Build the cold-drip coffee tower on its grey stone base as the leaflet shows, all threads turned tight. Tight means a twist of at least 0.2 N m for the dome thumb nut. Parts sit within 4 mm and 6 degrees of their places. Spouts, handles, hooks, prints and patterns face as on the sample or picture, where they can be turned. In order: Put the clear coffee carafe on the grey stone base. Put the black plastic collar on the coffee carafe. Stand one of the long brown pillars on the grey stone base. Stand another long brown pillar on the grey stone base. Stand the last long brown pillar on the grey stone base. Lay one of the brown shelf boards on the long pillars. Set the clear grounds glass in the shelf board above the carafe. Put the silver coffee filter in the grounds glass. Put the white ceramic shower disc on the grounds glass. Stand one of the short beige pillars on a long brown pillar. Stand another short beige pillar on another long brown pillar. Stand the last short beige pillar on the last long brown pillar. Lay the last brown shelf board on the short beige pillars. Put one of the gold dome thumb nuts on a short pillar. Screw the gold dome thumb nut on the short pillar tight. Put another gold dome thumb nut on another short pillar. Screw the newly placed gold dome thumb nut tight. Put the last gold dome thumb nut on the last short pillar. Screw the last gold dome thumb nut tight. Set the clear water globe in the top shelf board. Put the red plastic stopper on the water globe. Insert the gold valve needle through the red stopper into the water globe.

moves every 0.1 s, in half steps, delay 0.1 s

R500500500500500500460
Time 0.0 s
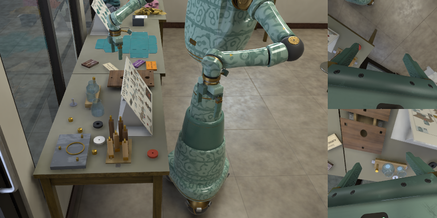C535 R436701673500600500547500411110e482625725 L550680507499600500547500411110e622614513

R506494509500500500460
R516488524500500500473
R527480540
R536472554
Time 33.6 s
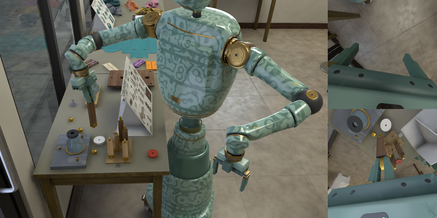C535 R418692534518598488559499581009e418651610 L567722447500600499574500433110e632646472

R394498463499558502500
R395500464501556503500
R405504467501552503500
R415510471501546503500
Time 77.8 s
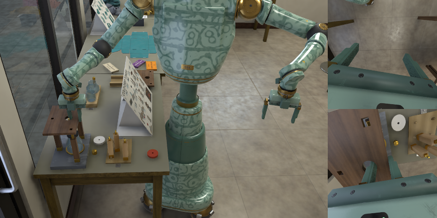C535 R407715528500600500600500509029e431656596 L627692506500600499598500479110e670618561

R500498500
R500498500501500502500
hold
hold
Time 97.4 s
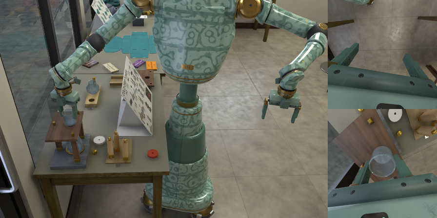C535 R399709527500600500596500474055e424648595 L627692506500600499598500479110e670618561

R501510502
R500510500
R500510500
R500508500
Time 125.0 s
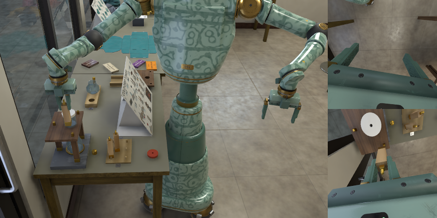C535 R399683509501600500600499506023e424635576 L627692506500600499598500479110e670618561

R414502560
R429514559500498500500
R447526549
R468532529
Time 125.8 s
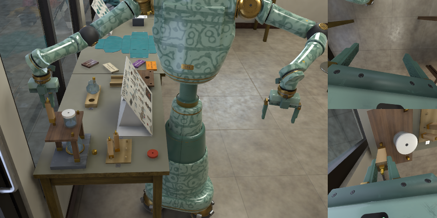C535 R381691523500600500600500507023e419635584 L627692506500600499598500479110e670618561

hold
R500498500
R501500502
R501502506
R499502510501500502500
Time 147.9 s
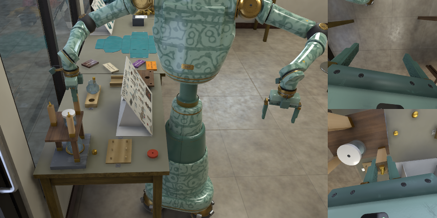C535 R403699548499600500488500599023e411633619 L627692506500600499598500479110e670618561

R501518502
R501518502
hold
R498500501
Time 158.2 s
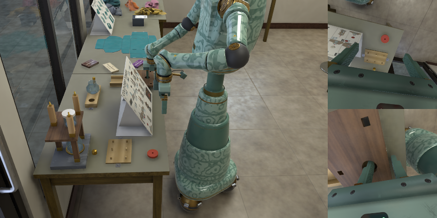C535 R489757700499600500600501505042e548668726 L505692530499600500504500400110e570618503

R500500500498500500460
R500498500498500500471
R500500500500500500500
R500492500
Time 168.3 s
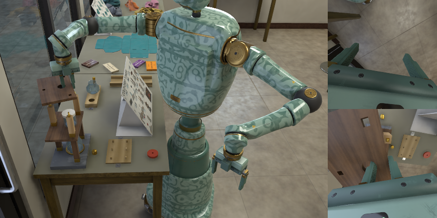C535 R400679536500600500596500528029e416631606 L566722448500600499574500432110e631645473

R484530488499542502500
R491528495499524502500
R498514499499510502500
hold
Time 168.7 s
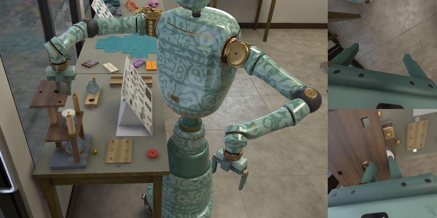C535 R397684534500600500600500507029e416633604 L566722448500600499574500432110e631645473

hold
R514500492
R527504483
R536508475
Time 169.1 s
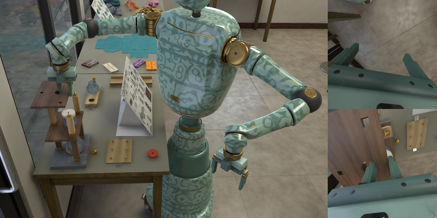C535 R399684533500600500600500507029e416633604 L566722448500600499574500432110e631645473

R539510475
R531512479498498499500
R520512486
R510506495
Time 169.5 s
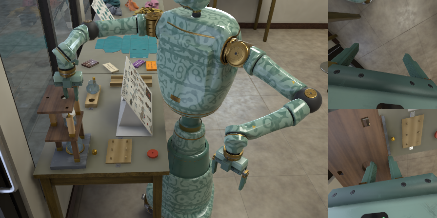C535 R406688528500600499600500508029e417634600 L566722448500600499574500432110e631645473

hold
hold
hold
R499502502
R499506502
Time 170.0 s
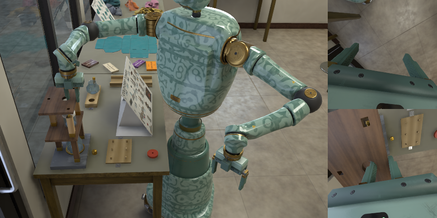C535 R407688528500600499600500508029e417635600 L566722448500600499574500432110e631645473

R500508500
R500508500
R500508500
R500508500
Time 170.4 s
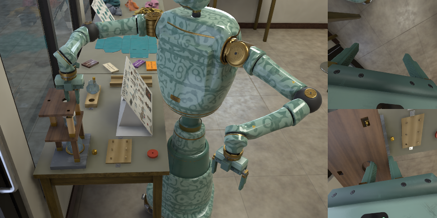C535 R407691528500600499600500508029e417636600 L566722448500600499574500432110e631645473

R500508500
R502508501
R502508501
R500508500
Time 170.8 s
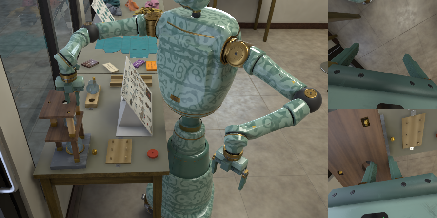C535 R407692528500600499600500508029e417637599 L566722448500600499574500432110e631645473

R498510499
R498508499
R500508500
R500510500
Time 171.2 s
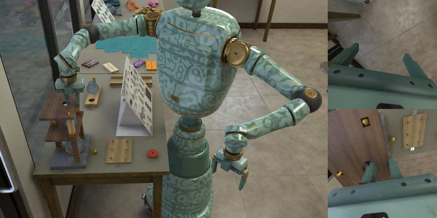C535 R406695528500600500600500508029e418638599 L566722448500600499574500432110e631645473

R500510500
R500498500500500500500
hold
hold
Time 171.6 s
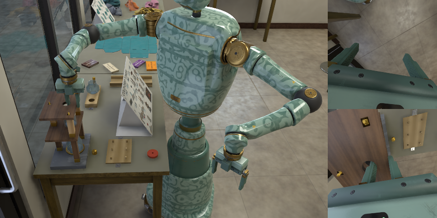C535 R406695527500600500600500508029e418638599 L566722448500600499574500432110e631645473

hold
hold
hold
R502500501500500500512
hold
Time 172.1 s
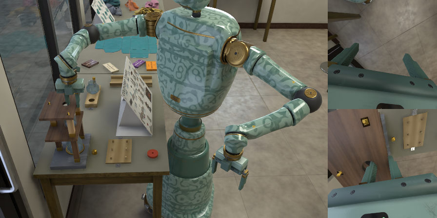C535 R406695527500600500600500508029e418638599 L566722448500600499574500432110e631645473

hold
hold
R500496500
R500486500
R500476500
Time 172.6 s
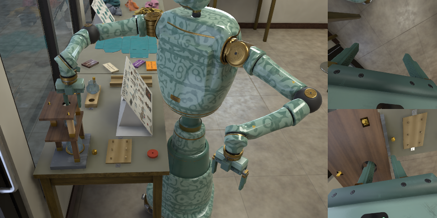C535 R406694527500600500600500508041e418637599 L566722448500600499574500432110e631645473

R499472502
R501476503
R502486501
R500496500
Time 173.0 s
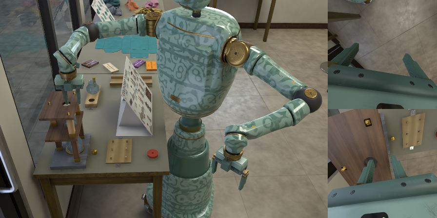C535 R406689528500600500600500508041e417635599 L566722448500600499574500432110e631645473

hold
hold
R502496501 L500496500
R502482501e502486501 L500484500e502486501
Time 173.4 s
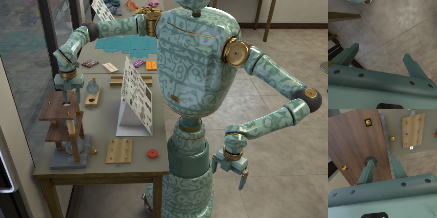C535 R407689527500600500600500508041e417635599 L566722448500600499574500432110e631645473

R500464500e503470502 L502466501e501470503
R500452500e504460500 L502454501e502462504
R502454501e504462500 L502454501e502462504
R501460503e504464500 L500458500e501466503
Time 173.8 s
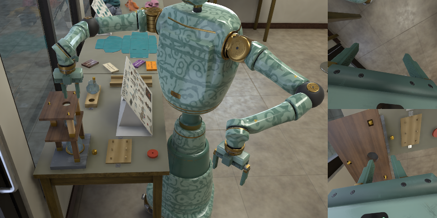C535 R407680527500600499600500508041e418627599 L567713448500600499574500432110e632638474

R499470502e504468500 L498468499e499470502
R500484500e504480500 L499482502e497480501
R500496500
hold
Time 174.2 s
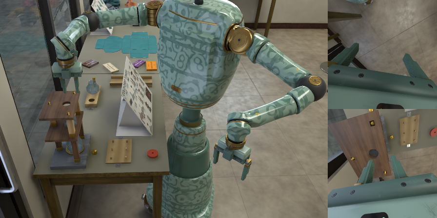C535 R407676528500600500600500508041e419623599 L566709448500600499574500433110e631633474

L500500500
hold
R502498501
R514500499497514501500
R533502496496534500500
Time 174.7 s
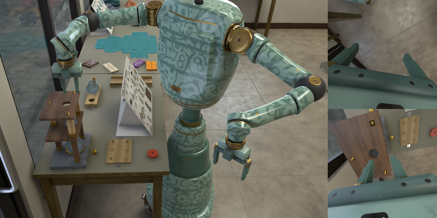C535 R407676527500600499600500506041e419623599 L566709448500600499574500432110e631633474

R541508494493548500500
R543516495492556502500
R540522496492560502500
R533526496492562502500
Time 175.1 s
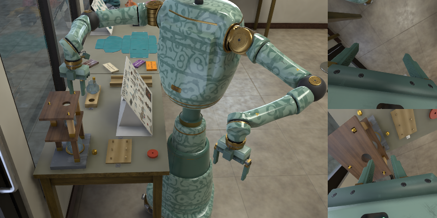C535 R414678526498600495597501475041e418623601 L566709448500600499574500432110e631633474

R525532497492562502500
R521536496493562503500
R515538498492560505500
R512538500494560506500
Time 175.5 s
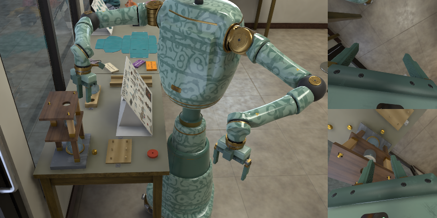C535 R421686525491599492571500430041e419625601 L566709448500600499574500432110e631633474

R509542501494562506500
R504544500496562507500
R503550502496556507500
R502556501498550508500
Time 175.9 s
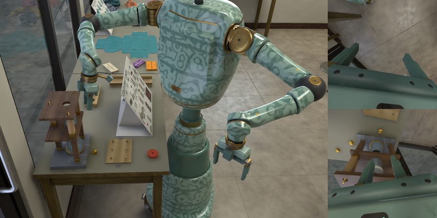C535 R422695525483598494533500406041e420628598 L566709448500600499574500432110e631633474

R500570500500534504500
R500588500
R501598503
R502602501
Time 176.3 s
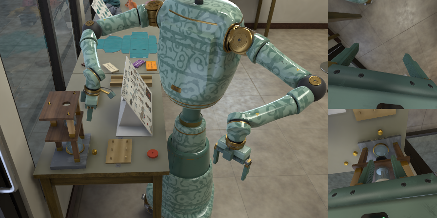C535 R422713525480598498513500401041e423637594 L566709448500600499574500432110e631633474

R500604500497500501500
R502606501
R502602501
R500596500
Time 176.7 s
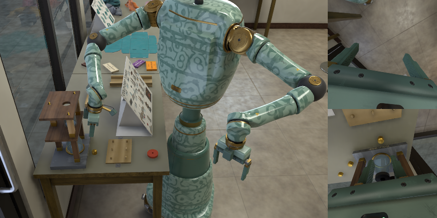C535 R422733525479598497513500401041e427647591 L566709448500600499574500432110e631633474

R500576500
R500552500
R500528500
hold
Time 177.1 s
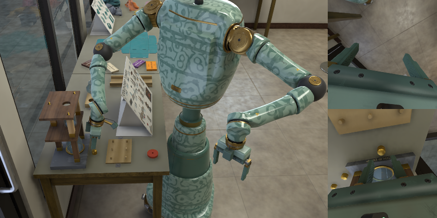C535 R422750525479598497513500401041e434657588 L566709448500600499574500432110e631633474

hold
hold
hold
R497512501
R496528502501500498500e516508486
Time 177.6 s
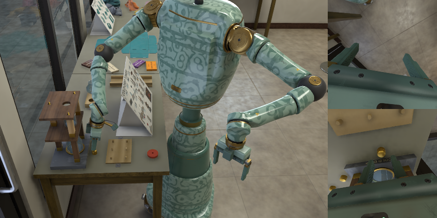C535 R422751525479598497514500401041e434657588 L566709448500600499574500432110e631633474

R499538502
R500538500
R500532500
R500522500
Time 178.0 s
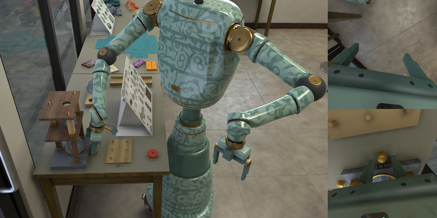C535 R422759526480598497514500401041e439661584 L566709448500600499574500432110e631633474

hold
R502502501
hold
hold
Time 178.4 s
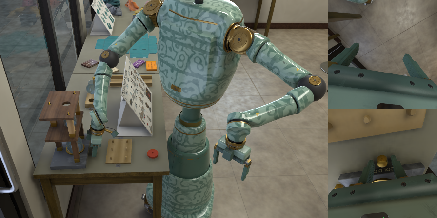C535 R422761526480598497514500401041e441663583 L566709448500600499574500432110e631633474

R500500500500500500460
hold
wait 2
R499496502
R499486502
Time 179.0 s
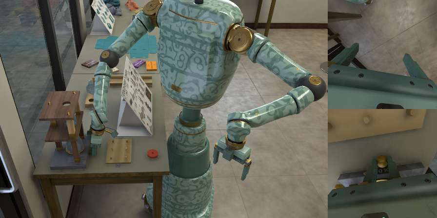C535 R422762525480598497514500401025e441663583 L566709448500600499574500432110e631633474

R500470500
R500450500
R500430500
R499410502
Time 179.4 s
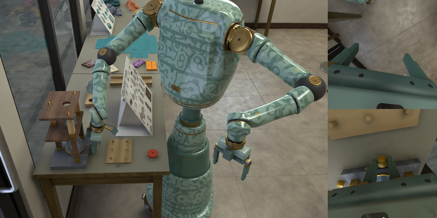C535 R422753525480598497514500401025e435657587 L566709448500600499574500432110e631633474

R499394502e455440524
R500388500e460436520
R502388501e466438517
R502388501
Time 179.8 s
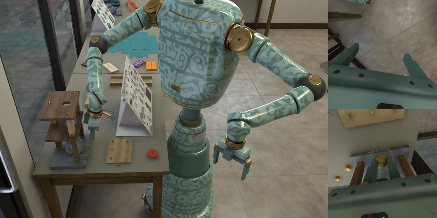C535 R422731525480598497514499401025e426644593 L566709448500600499574500432110e631633474

R499390502502500501500
R499390502
R500392500501496498500
R498404499501478498500
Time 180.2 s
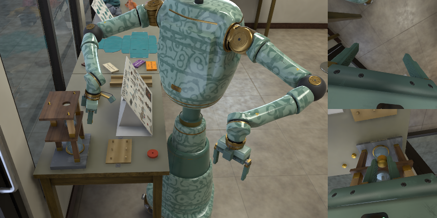C535 R422710526479598497514499401025e422635595 L566709448500600499574500432110e631633474

R497418498502456501500
R492428498502444501500
R488436497501438498500
R482444496501436498500
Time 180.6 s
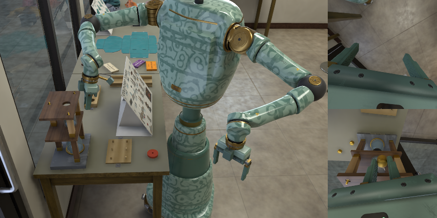C535 R421690525482598491546500411025e419625601 L566709448500600499574500432110e631633474

R477450495500436500500
R469456497500436500500
R463464496500436500500
R458472496500436500500
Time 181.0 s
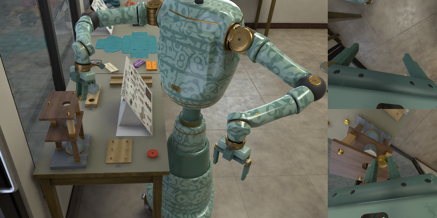C535 R415679524489598483582500443025e418623606 L566709448500600499574500432110e631633474

R455480496500436500500
R453486497499436502500
R451492496499436502500
R448496497500436500500
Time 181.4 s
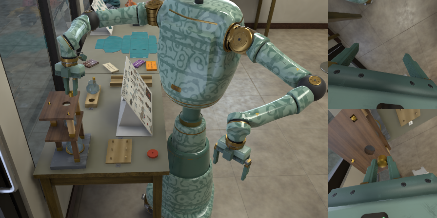C535 R406676523497598480598500481025e418624606 L566709448500600499574500432110e631633474

R447500498500436500500
R447502498499434502500
R445504497499434502500
R444514496499436502500
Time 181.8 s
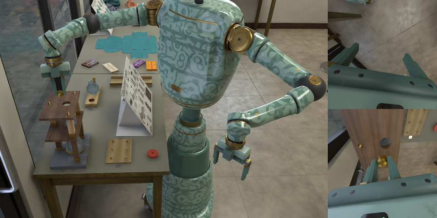C535 R393676523508598481593499535025e420627597 L566709448500600499574500432110e631633474

R448524497500442504500
R468532499501456503500
R486532501501474503500
R496520502501488503500
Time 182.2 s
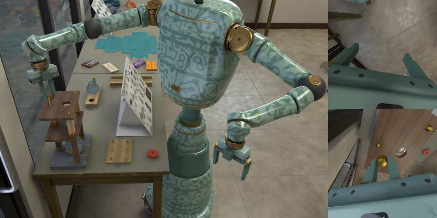C535 R384681522514598485575499566025e424627586 L566709448500600499574500432110e631633474

hold
hold
hold
hold
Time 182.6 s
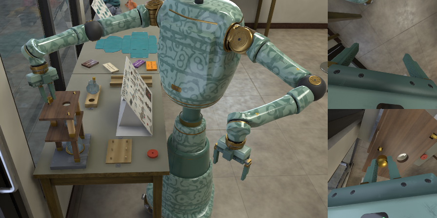C535 R384683522514598486572500570025e425628584 L566709448500600499574500432110e631633474

R498500503
R494502506
R493502507
R493502507
R495504509
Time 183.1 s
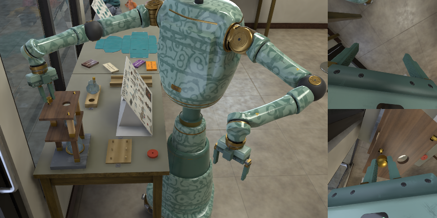C535 R383684523514598486572500570025e425628584 L566709448500600499574500432110e631633474

R495504509
R496504507
R496506507
R498508503
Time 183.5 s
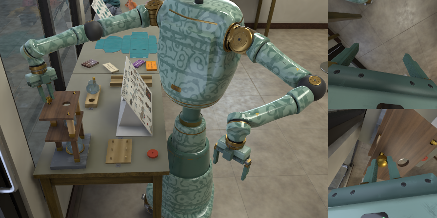C535 R382685525514598486572500570025e425629585 L566709448500600499574500432110e631633474

R499508502
R500508500
R500510500
R500510500
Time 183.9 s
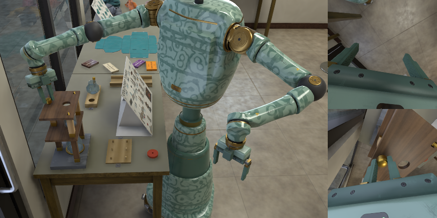C535 R381687525514598486572500570025e425629584 L566709448500600499574500432110e631633474

R500508500
R500498500
hold
hold
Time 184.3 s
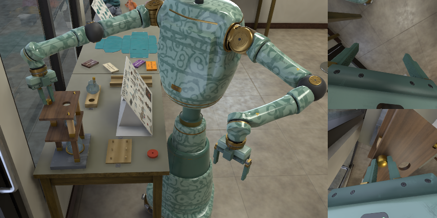C535 R381688525514598486572500570025e425630584 L566709448500600499574500432110e631633474

hold
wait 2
R500498500497500501510
R500498500497500501509
hold
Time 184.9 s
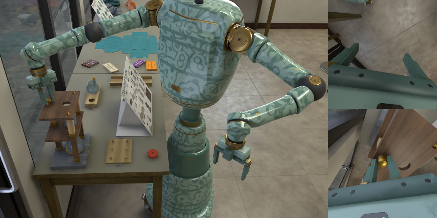C535 R381688525514598485572501570035e425630585 L566709448500600499574500432110e631633474

hold
R502500501502500501500
R501502503509500508500
R499502502516500517500
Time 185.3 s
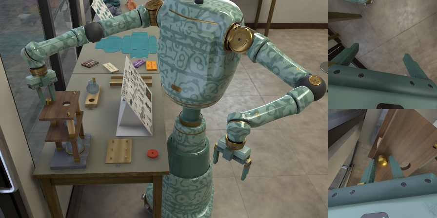C535 R381688525513598486572500570034e425630585 L566709448500600499574500432110e631633474

R499502502519500519500
R499500502516500517500
R499500502510500511500
hold
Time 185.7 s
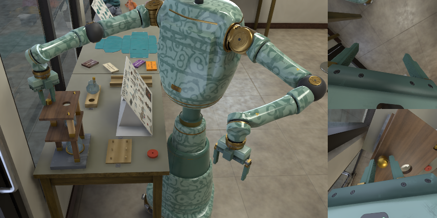C535 R381688526500600499572501570034e425630583 L566709448500600499574500432110e631633474

hold
hold
R503500499500492500500
R502500501500480500500
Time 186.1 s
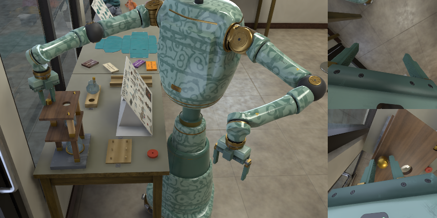C535 R381688526499600499570501571034e425630583 L566709448500600499574500432110e631633474

R502500501500450500500
R500498500500422500500
R500498500500410500500
R500500500499408502500
